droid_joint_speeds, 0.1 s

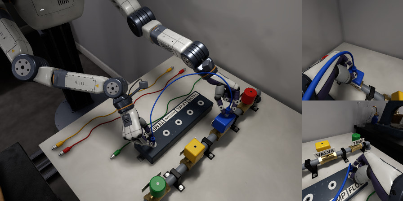R joints 59 -2 -60 50 6 -57 106, 774 42 83, 39 44 -81, 78 -62 4, 2, tips 18 35 124, 16 59 125, 6 45 63, -10 43 56, -22 42 51. L joints 64 7 -10 36 -9 -51 74, 868 295 169, 52 -27 -81, -54 -84 -7, 2, tips 15 -34 124, 16 -58 125, 7 -45 63, -10 -43 55, -22 -42 50. Torso joints 723. Base. Camera 1127 -201 807, -53 37 -76, 57 82 0

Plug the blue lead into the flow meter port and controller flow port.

[0.00, 0.00, 0.01, -0.04, 0.01, 0.04, -0.02, 1.00, 0.000, 0.000, 0.000, 0.000, 0.000, 0.000, 0.000, 0.000, 0.000, 0.000, 0.000, 0.000, 0.000, 0.000, 0.000, 0.00, 0.00, 0.00, -0.01, 0.00, 0.01, 0.00, 1.00, 0.000, 0.000, 0.000, 0.000, 0.000, 0.000, 0.000, 0.000, 0.000, 0.000, 0.000, 0.000, 0.000, 0.000, 0.000, 0.000, 0.000, 0.000, 0.00]
